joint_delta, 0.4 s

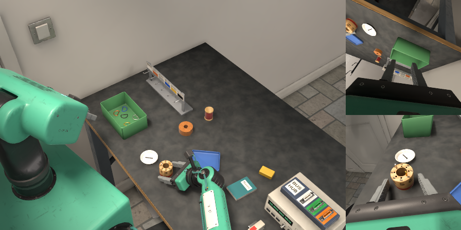R joints 30 11 -54 74 -95 54 -71, 532 128 20, -8 86 -50, 100 9 0, 71. L joints 2 2 43 127 35 -102 -27, 449 444 168, 63 -17 -75, 6 98 -18, 39. Torso joints 794. Camera -70 -477 1210, 50 48 -72, 68 -74 -2

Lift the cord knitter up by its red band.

R501487497484498495494484 L504497502500496495938500
